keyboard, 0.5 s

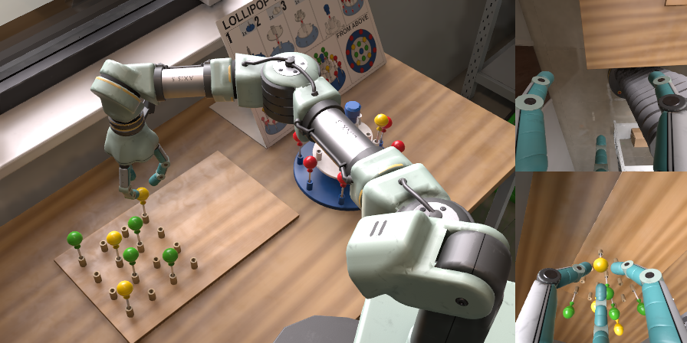R -227 1000 876, 0 100 0, 70 0 -71, 34, tips 0 -25 146, 21 13 146, -22 13 146. L -259 784 261, 0 100 0, 31 0 95, 142, tips 0 82 147, 71 -41 147, -71 -41 147. Base. Camera 1887, 0 74 67, 100 0 0

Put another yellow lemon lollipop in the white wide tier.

R> f25 w1 x1
